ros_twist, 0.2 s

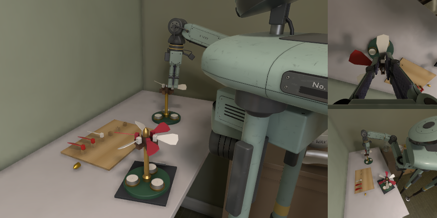R 680 -184 1036, 0 9 -100, -77 64 6, 16. Base. Camera -108 551 1362, 70 -60 -39, -65 -76 1

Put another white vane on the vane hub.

twist: {linear: {x: 0.000, y: 0.000, z: 0.019}, angular: {x: 0.00, y: 0.00, z: 0.00}}
gripper: {position: 0.025}
cmd_vel: {linear: {x: 0.000, y: 0.000}, angular: {z: 0.00}}
